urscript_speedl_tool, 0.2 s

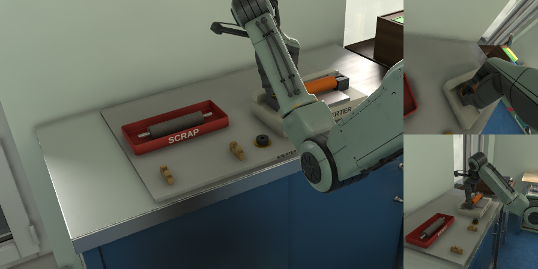R 126 535 1072, 0 100 0, 56 0 83, 11, tips 19 36 149, 21 78 150, 8 54 76, -14 51 68. Camera 644, -5 52 85, 100 9 0

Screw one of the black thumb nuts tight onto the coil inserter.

speedl(in_tool([0.001, -0.003, -0.005, 0.00, 0.00, 0.00]), a=5)
rq_move(255)
set_thumb([-0.007, -0.036, 0.010])
set_index([-0.005, 0.037, 0.009])
set_middle([0.000, 0.000, 0.000])
set_ring([0.000, 0.000, 0.000])
